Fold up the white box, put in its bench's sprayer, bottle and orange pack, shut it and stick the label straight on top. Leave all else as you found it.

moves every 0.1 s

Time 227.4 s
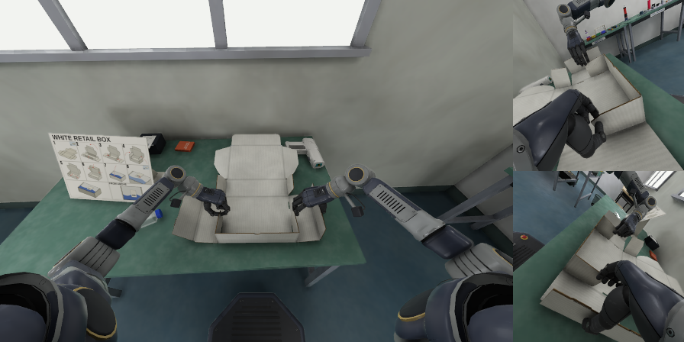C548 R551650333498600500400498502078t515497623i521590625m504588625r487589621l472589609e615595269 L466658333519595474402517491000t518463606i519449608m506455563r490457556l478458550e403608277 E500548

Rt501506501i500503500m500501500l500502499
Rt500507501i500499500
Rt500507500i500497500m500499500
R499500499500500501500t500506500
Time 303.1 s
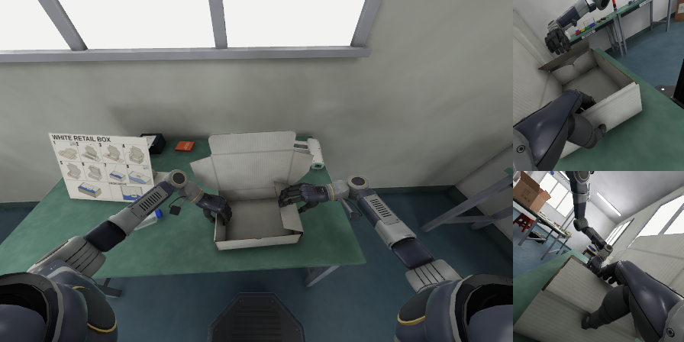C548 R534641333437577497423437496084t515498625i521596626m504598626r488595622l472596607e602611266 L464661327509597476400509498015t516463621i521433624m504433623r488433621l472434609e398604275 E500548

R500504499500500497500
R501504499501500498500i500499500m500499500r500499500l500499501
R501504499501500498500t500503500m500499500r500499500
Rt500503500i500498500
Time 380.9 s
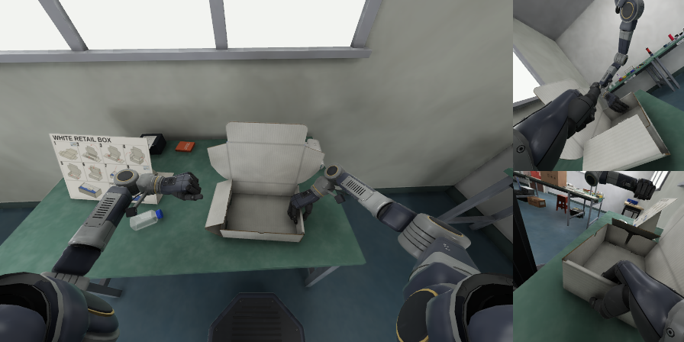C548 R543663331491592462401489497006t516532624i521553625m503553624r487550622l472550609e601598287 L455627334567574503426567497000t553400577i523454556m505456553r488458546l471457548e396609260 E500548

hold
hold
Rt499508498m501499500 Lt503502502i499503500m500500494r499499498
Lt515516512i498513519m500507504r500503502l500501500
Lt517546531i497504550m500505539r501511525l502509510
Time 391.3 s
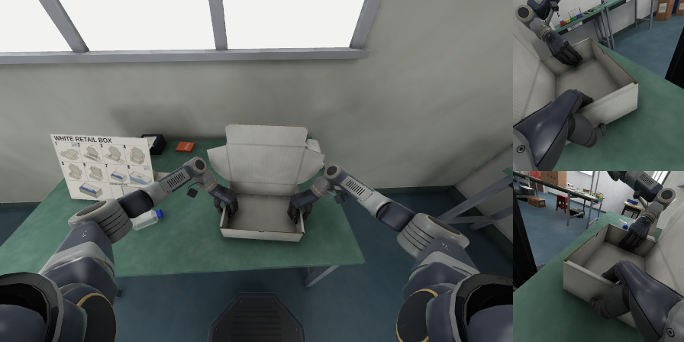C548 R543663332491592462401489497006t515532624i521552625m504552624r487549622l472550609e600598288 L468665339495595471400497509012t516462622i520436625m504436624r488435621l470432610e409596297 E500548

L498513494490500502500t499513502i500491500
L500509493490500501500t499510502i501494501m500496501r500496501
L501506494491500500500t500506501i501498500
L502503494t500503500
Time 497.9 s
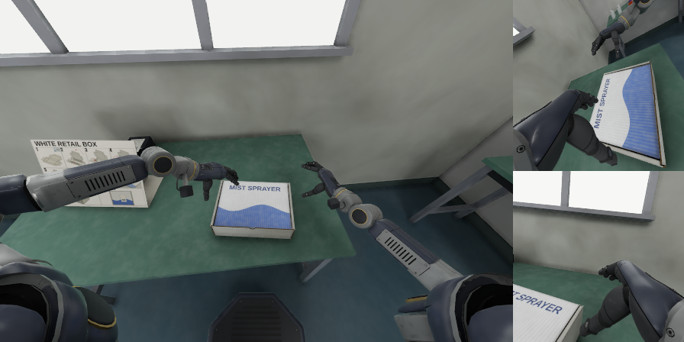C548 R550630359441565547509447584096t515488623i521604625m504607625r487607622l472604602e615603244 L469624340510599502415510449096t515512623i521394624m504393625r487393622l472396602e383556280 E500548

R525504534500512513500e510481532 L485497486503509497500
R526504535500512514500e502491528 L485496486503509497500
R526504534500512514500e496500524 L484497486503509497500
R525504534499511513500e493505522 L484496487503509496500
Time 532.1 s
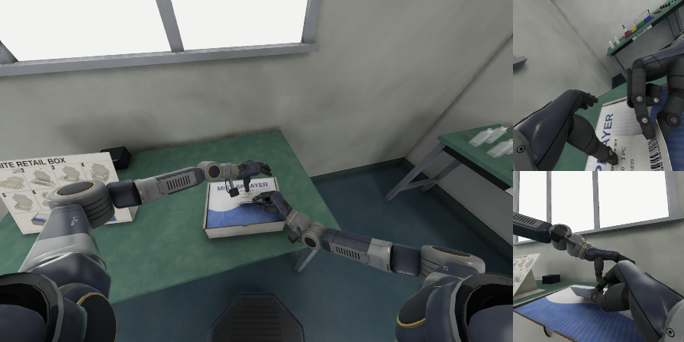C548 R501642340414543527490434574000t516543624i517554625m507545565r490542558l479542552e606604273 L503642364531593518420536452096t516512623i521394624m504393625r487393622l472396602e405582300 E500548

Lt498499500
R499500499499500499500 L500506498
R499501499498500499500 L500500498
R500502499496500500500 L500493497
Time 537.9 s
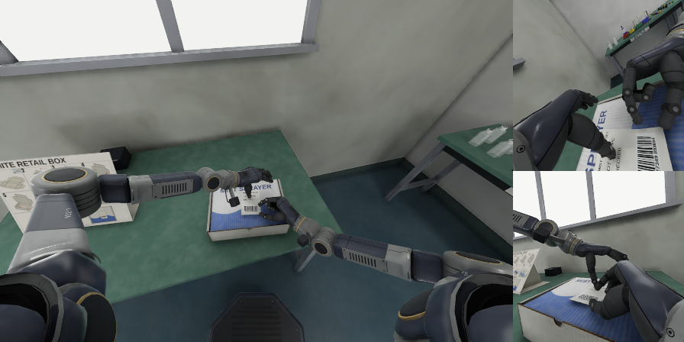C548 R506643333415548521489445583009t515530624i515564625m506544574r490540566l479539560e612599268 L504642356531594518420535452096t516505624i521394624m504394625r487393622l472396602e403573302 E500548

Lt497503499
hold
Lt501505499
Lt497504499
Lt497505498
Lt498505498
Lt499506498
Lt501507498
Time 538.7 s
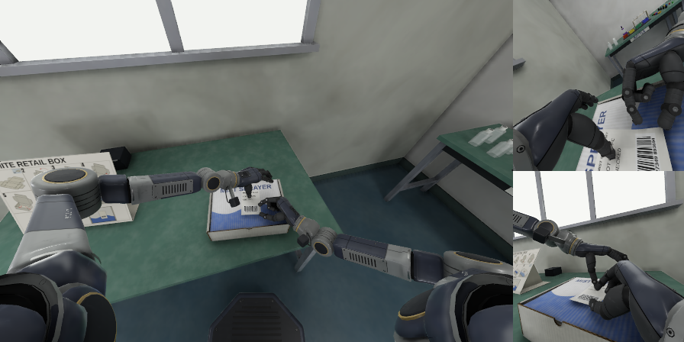C548 R506643333415548521489445583009t515530624i515564625m506544574r490540566l479539560e612599268 L504642356531593518420536452096t515505623i521394624m504394625r487393622l472396602e403574302 E500548

hold
R502498499t500493500i500507500 Lt498507498
R509494498t500485500i500515500 Lt497507498
R516489496t500478500i500523500 Lt496507498
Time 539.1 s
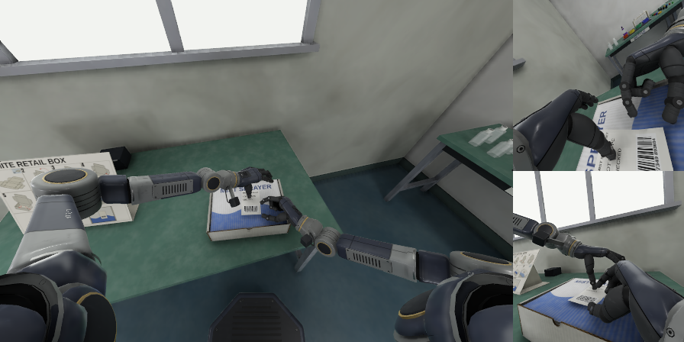C548 R509641332415548521489445583025t515520624i515574625m506544574r490540566l479539560e614598267 L504642356531593518420536452096t515506623i521394624m504394625r487393622l472396602e403574302 E500548

R518488495t500475500i500525500 Lt498508498
R519488496t500478500i500521500 L499509496t496508497
R521487498t500483499i500518498 L499502496t497509497
R522487499t500488498i500511498 L499495496
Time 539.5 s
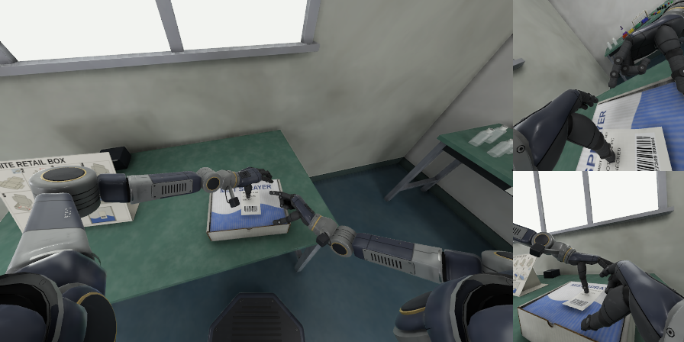C548 R519636330415548521489445583065t515493624i515602624m506544574r490540566l479539560e619588264 L503642355530594518419535452096t512511621i521394624m504394625r487393622l472396602e403573302 E500548

R523487499 L500487497t499508497
R523487499 L500484498t502495503i500510501m500506500r500506500l500504502e497493499
R520491499 L499491497500502501500t503486504i500516501m500512500r500512500l500509505e498501498
R517495500 L497498497499504504500i500514500m500512500r500511500e498511496
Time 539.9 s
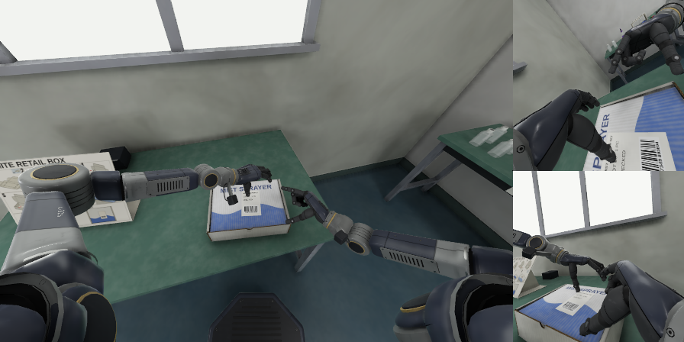C548 R528631330415548521489445583072t515488623i515606624m506544574r490540566l479539560e624577263 L503638354531594517418535454085t514505624i521407625m504402625r487402622l472402606e402570301 E500548

R515496502e503489499 L495502498499504505500t501491501i500512500m500512500r500511500l500506503
R515496502e503493494 L495503499499504504500t500490500i500513500m500512500r500511500l501508503
R516495502e503492494 L496502499498504504500t500490500i500513500m500512500r500511500l501510502
R516495501e503493493 L496501498498504504500t500489500i500506500m500512500r500512500l500510501
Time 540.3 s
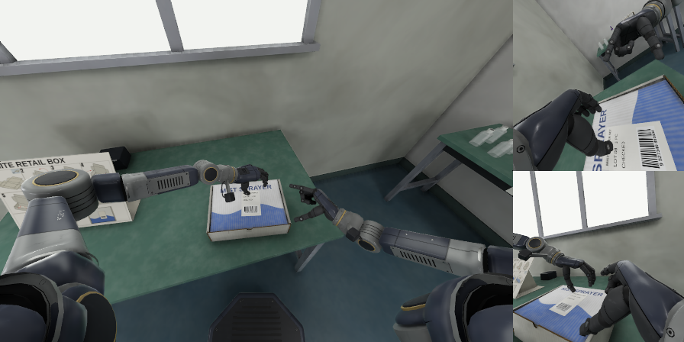C548 R536629331415548521489445583072t515488623i515606624m506544574r490540566l479539560e625573260 L501639354525596513413528459058t515493624i521423625m504417625r487416622l473413609e402573300 E500548

R515496501e503495492 L496501498498504504500t500489500i500505500m500510500r500511500l500512500
R515496501e502494495 L496502498498504505500t500490500m500505500r500505500l500505500
R515495501e502495493 L496502498498504505500t501500500i500501500m499500500r500503500l500505500
R516496501e502496492 L496502499499504504500t501495499i500505499m500503499
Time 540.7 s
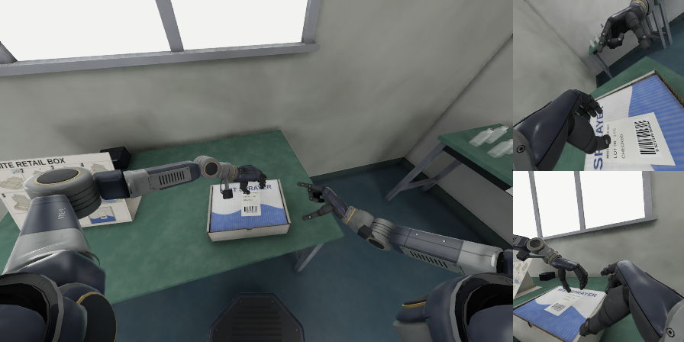C548 R543627332415548521489445583072t515488623i515606624m506544574r490540566l479539560e627570257 L499640353519598509409521464045t515485625i521425625m504424625r488424622l473422609e403573301 E500548

R516496501e502495494 L496502498499504504500t500497500i500501500m500502500
R515495501e501497495 L496502498498504504500t500493499i500503500r500501500
R515495502e501498494 L495502499498504504500t500500501i500498501
R515495502e501496495 L495502499498504505500t499500500
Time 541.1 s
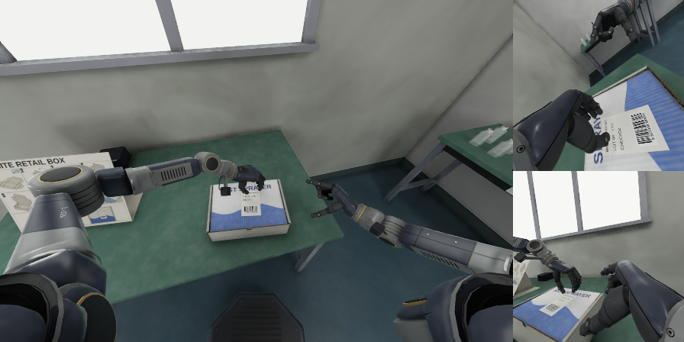C548 R550625333415548521489445583072t515488623i515606624m506544574r490540566l479539560e627568253 L497641353513599505406514469039t515480624i521427625m504426625r488425622l473423609e404573302 E500548

R515495501e501497494 L496501498498504505500t500501500
R516496501e501498494 L496501498499504504500
R515496501e501496496 L496502498499504504500
R513495501e500496500 L496504499498503504500
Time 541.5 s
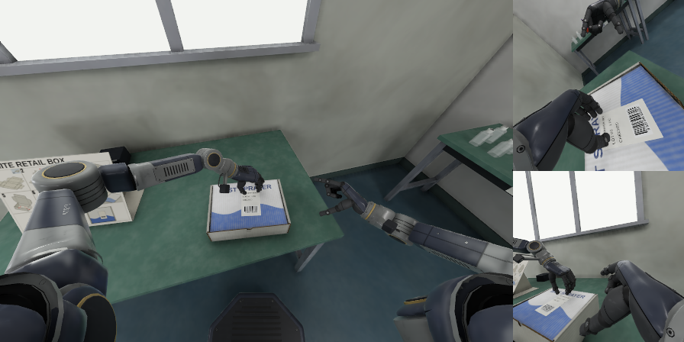C548 R557624334415548521489445583072t515488623i515606624m506544574r490540566l479539560e628567251 L495642353506600502404507475039t515481624i521426626m504426625r488425622l473423609e406571304 E500548

R507497500 L497509499
L499513498
L499512499
L499509499
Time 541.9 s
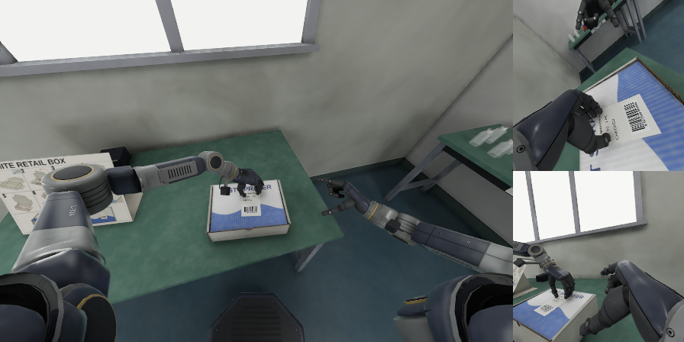C548 R558624334415548521489445583072t515488623i515606624m506544574r490540566l479539560e628566251 L495647353505600501403505475040t516481624i521426626m504426625r488425622l473423609e407574304 E500548

hold
Lt499500501
hold
L499507499
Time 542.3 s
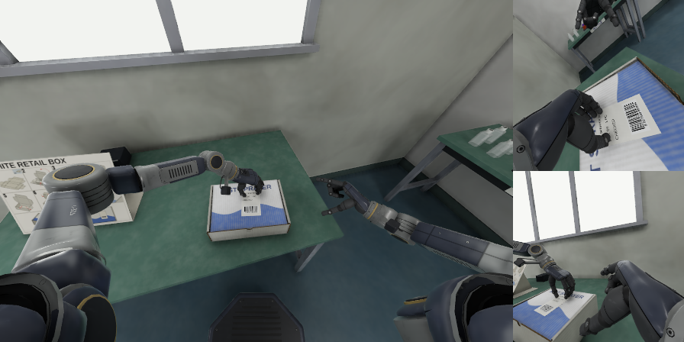C548 R558624335415548521489445583072t515488623i515606624m506544574r490540566l479539560e628566251 L495647353505600501403505475040t515481624i521426626m504426625r488425622l473423609e407574305 E500548

hold
L498505498
L499498496
L499492491t499500500
L500492481e491491496
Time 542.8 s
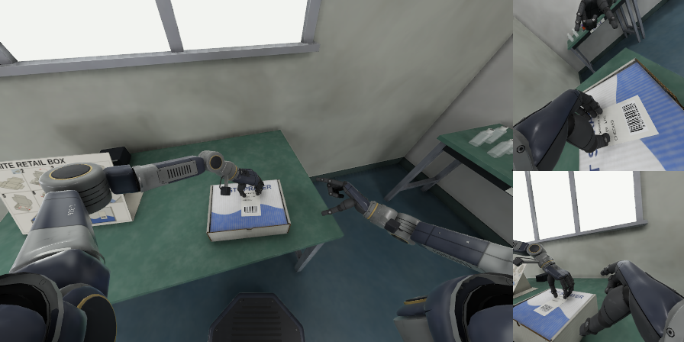C548 R558624334415548521489445583072t515488623i515606624m506544574r490540566l479539560e628566250 L495645351505600501403505475040t514481625i521426626m504426625r488425622l473423609e406572303 E500548

L500497474t501500500e491489496
L500503478t501500500
L500507486
L500510493
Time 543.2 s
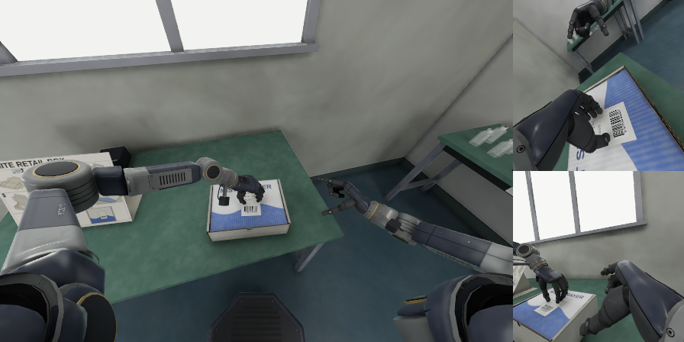C548 R558623334415548521489445583072t515488623i515606624m506544574r490540566l479539560e628566251 L496646343505600501403505475039t515481625i521426626m504426625r488425622l473423609e403569303 E500548

L500509498
L499507499
Lt500499500
L499507499
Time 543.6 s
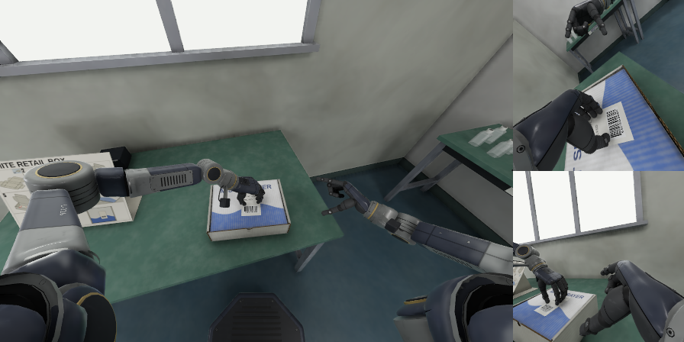C548 R558623335415548521489445583072t515488623i515606624m506544574r490540566l479539560e628566251 L496646343505600501403505475040t515481624i521426626m504426625r488425622l473423609e404570303 E500548

hold
hold
L499505498
L498498497t500499501
L495492494
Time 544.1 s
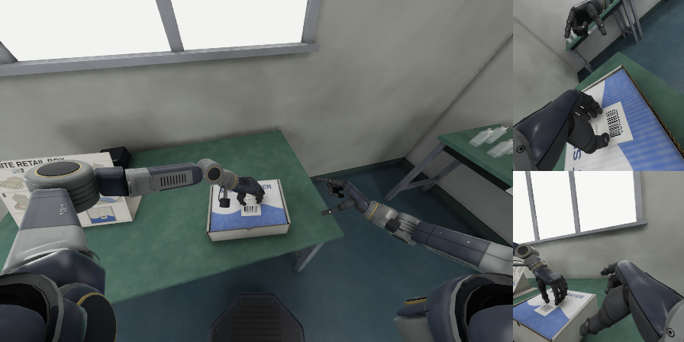C548 R558623335415548521489445583072t515488623i515606624m506544574r490540566l479539560e628566251 L495646342504600501403504475039t515480624i521426626m504426625r488425622l473423609e403569303 E500548

L489491487
L485496481e486493489
L487503484
L492508491t500500499
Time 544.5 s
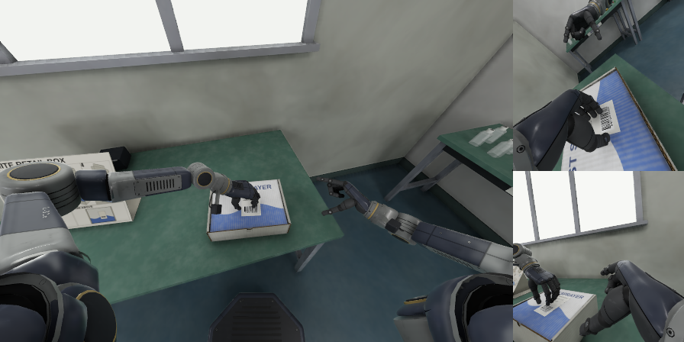C548 R558623334415548521489445583072t515488623i515606624m506544574r490540566l479539560e628566250 L491645336505600501403505475039t515480625i521426626m504426625r488425622l473423609e398567298 E500548

L497510496
L499509499
hold
Lt500500501
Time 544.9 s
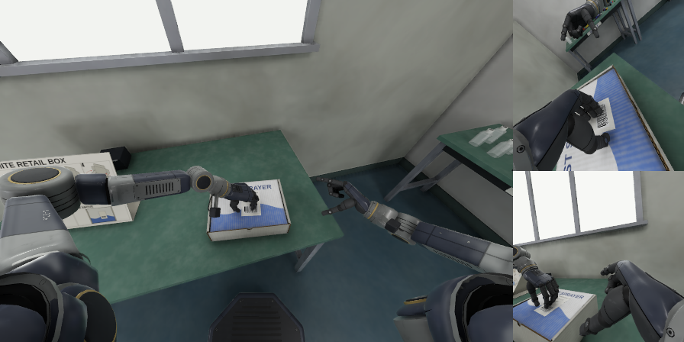C548 R558623335415548521489445583072t515488623i515606624m506544574r490540566l479539560e628566251 L490647335505600501403505475039t515480624i521426626m504426625r488425622l473423609e397568298 E500548

L499506499
hold
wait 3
R500499499
R501498498 Lt500501501
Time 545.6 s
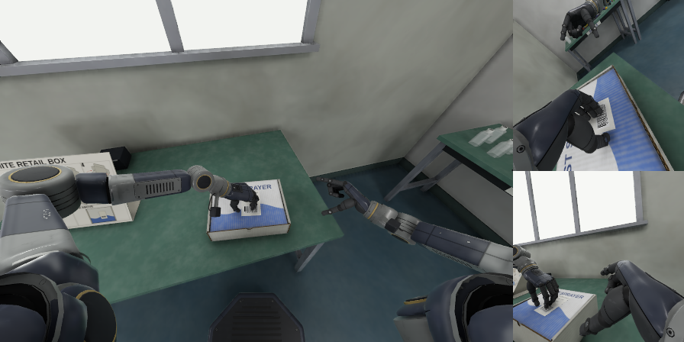C548 R558623335415548521489445583072t515488623i515606624m506544574r490540566l479539560e628566251 L490647335505600501403505475039t515480624i521426626m504426625r488425622l473423609e398568298 E500548

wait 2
R499500499
Lt500501500
L499506499
L499500498
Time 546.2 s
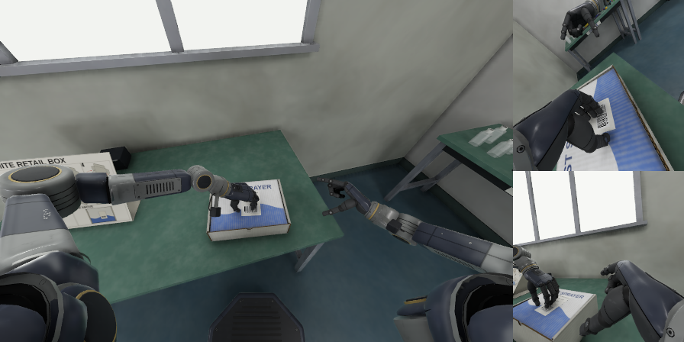C548 R559623334415548521489445583072t515488623i515606624m506544574r490540566l479539560e628565250 L490647335504600501403505475039t515480624i521426626m504426625r488425622l473423609e398568298 E500548

L502493497
L510491495
L517494491e511490511
L514502492
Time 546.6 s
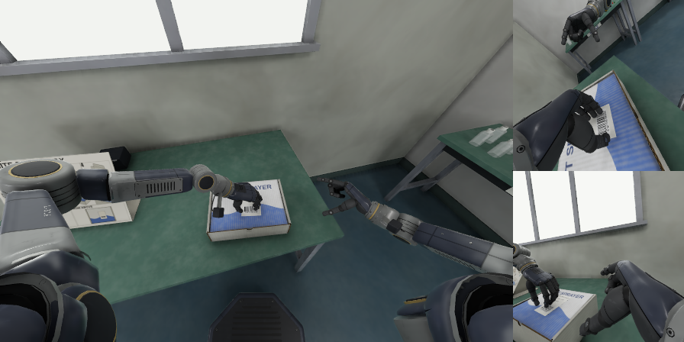C548 R559623334415548521489445583072t515488623i515606624m506544574r490540566l479539560e628565250 L494644333505600501403505475040t515481625i521426626m504426625r488425622l473423609e400565300 E500548

L508508495
L503510498
L500508499
L498507499t500498500
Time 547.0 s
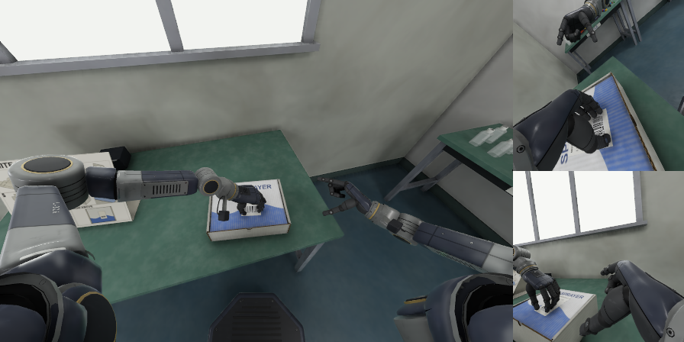C548 R559623334415548521489445583072t515488623i515606624m506544574r490540566l479539560e628565250 L497646332505600501403505475041t515482625i521426626m504426625r488425622l473423609e402565302 E500548

hold
hold
hold
hold
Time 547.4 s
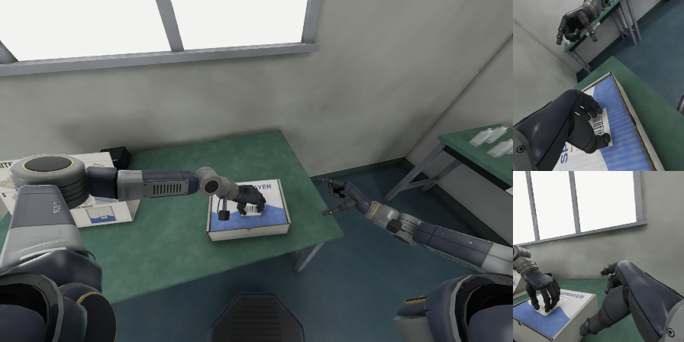C548 R559623334415548521489445583072t515488623i515606624m506544574r490540566l479539560e628565250 L496646332504600501403504475040t515481624i521426626m504426625r488425622l473423609e402565302 E500548

L499498499t499498500
L498489499
L497482500e494490496
L494480500t500504500i500496500m500496500r500496500l500497500
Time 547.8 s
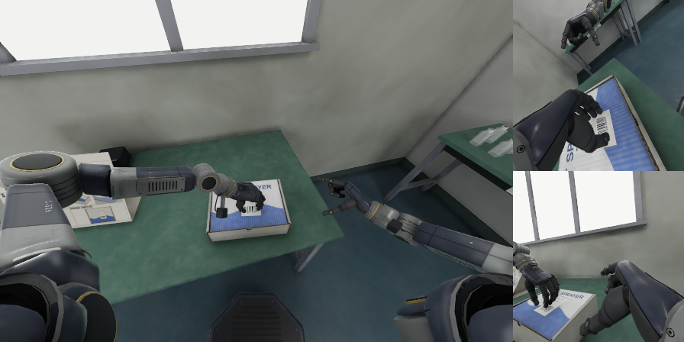C548 R559623334415548521489445583072t515488623i515606624m506544574r490540566l479539560e628565250 L495641332505600501403505475039t515480624i521426626m504426625r488425622l473423609e401563301 E500548

L488480503t500513500i500488500m500488500r500488500l500488500
L481481505t500521500i500480500m500481500r500484500l500484499
L476483505501498499500t501522500i500476499m500478500r500478500l500482495
L473485502501497498500t501520499i500483499m500480500r500483500l500488495e480496479
